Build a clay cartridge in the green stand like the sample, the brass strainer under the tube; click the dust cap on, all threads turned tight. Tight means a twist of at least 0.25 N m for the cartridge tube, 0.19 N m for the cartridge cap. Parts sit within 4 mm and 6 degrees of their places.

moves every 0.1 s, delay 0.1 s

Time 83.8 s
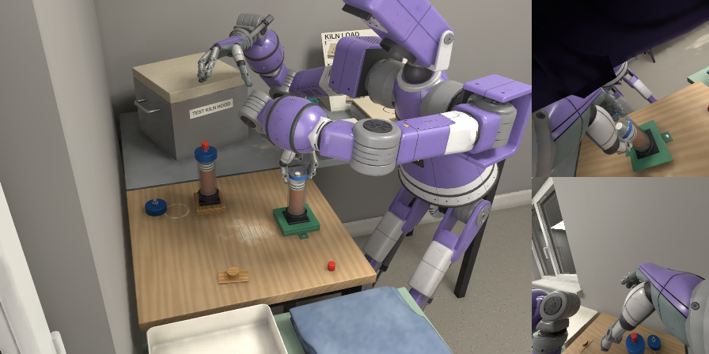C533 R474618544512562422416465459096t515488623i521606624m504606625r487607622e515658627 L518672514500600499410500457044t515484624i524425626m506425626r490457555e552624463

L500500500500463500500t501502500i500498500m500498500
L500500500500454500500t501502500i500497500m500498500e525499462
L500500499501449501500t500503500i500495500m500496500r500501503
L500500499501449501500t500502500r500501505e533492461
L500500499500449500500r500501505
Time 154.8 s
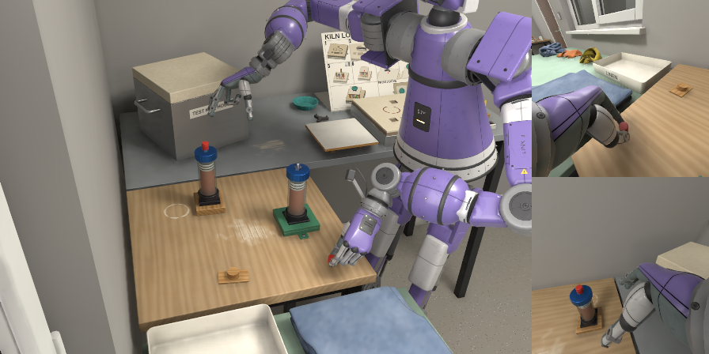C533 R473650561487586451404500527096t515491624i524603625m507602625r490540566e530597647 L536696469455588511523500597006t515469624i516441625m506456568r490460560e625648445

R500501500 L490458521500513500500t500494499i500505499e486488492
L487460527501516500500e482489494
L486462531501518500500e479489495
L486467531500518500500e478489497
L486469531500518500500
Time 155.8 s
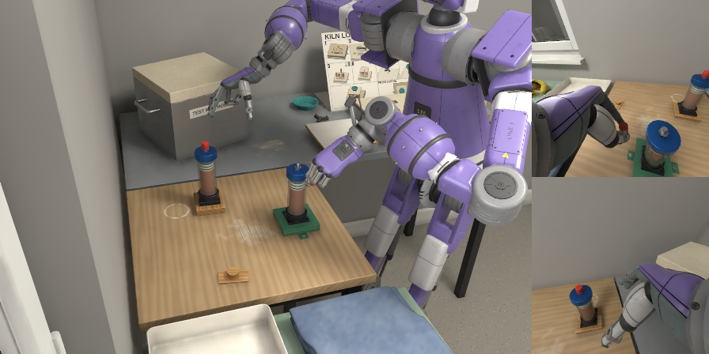C533 R473651561487586452404500527096t515491624i524603625m507602625r490540566e530597647 L524660499469588535574500567006t515469624i515440626m506456567r490459559e603636443

L485480532500519500500e475487505
L487490526501515500500e482494506
L491503517501510500500e491500505
L496510508501505500500
hold
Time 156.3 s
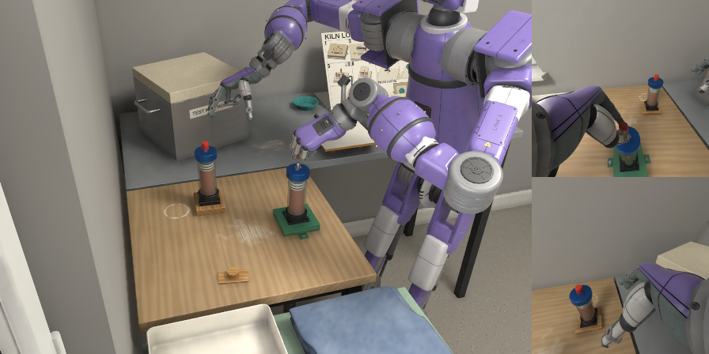C533 R473651561487586452404500527096t515491624i524603625m507602625r490540566e530597647 L518655512479589542589499546006t515469624i515440626m506456567r490459559e595633445

hold
L500500500
hold
L500501500
L500504500500500501500
L500506500
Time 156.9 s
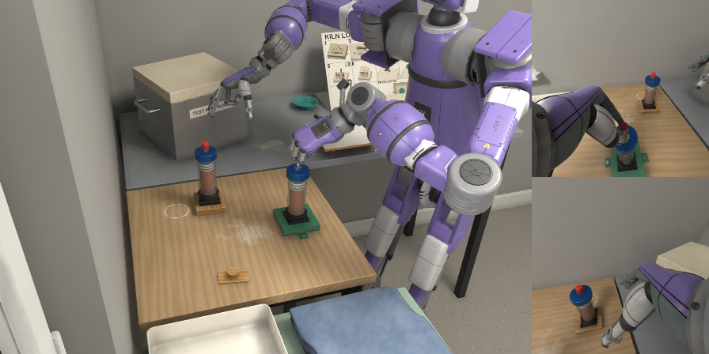C533 R473651561487586452404500527096t515491624i524603625m507602625r490540566e530597647 L518656513479588542589500545006t515469624i515440626m506456567r490459559e595634445

L500507500
L500506500
L500507500
L500507500
L500507500
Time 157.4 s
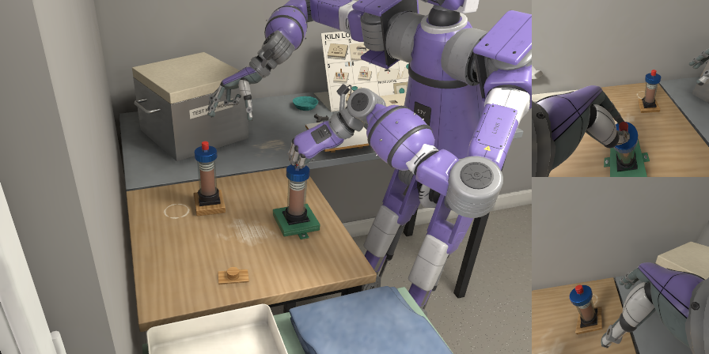C533 R473651561487586452404500527096t515491624i524603625m507602625r490540566e530597647 L518660513478588542589500545006t515469624i515440626m506456567r490459559e597636446

L500504500
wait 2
Lt500498499i500503499
L500500500t500501500i500501500
L500499500i500499500
L500496500t500502500i500498500
L501489501498501501500t500502500i500498500
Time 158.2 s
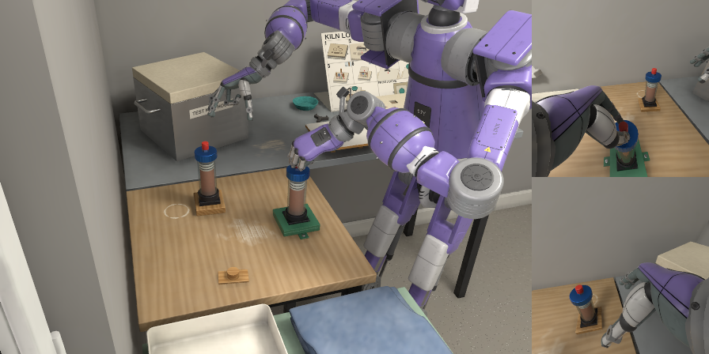C533 R473651561487586452404500527096t515491624i524603625m507602625r490540566e530597647 L518661513478588542589500545008t515470624i515439626m506456567r490459559e597636446

L501483501495502502500t500503500i499497500
L501485502491504503500t500505500i499493500m500500502r500501503
L501491502487506505500t500503500m500501504r500501504
L502495503484506506500t500502500m500502504r500501505e489488500
L503496503483506506500m500501503e489488501
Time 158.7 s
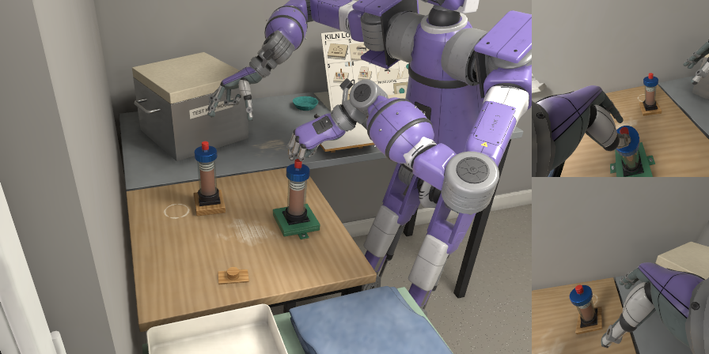C533 R473651561487586452404500527096t515491624i524603625m507602625r490540566e530597647 L518655513475592530592512538016t515475624i515432626m506457570r490460563e592632446

L502496502483507506500i500500499m500500502r500500502e489490502
L502497502484507505500m500499502r500500501
L502498502485506505500r500500501
L502497502487505505500m500499502
L501499502492503503500
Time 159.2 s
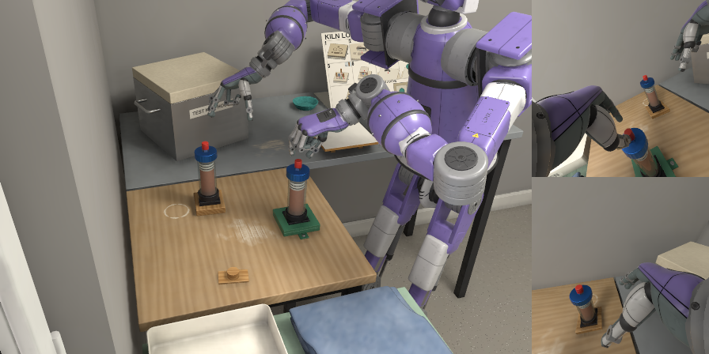C533 R473651561487586452404500527096t515491624i524603625m507602625r490540566e530597647 L519653513468594506593530522016t515475624i515431625m506457573r490460566e587628447

hold
L500500500
hold
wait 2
Lt505498500i500496501m500500501
Lt527487498i499479500m499500514r500501507
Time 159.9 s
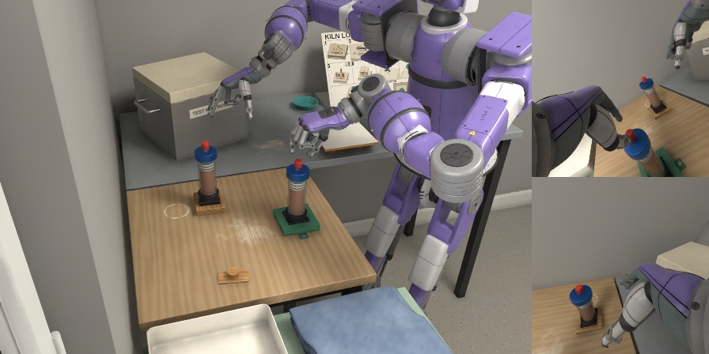C533 R473651561487586452404500527096t515491624i524603625m507602625r490540566e530597647 L519653513466594502593532519017t515475624i515431625m506457574r490460566e587627447

Lt546466486i501453492m497471546r498492533
Lt545449469i508443481m496418543r495451553
Lt520442458i510452474m498399512r491407530
Lt493452463i509474480m501427484r492411498
Lt486472478i505489489r499450481
